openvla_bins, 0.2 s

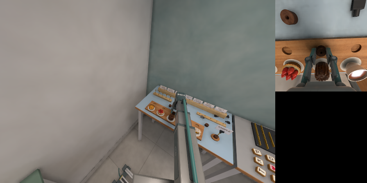R 374 219 947, 0 79 62, 79 38 -48, 29. Base. Camera 795, 0 -78 -62

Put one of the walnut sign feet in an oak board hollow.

128 128 128 128 128 128 57 128 128 128
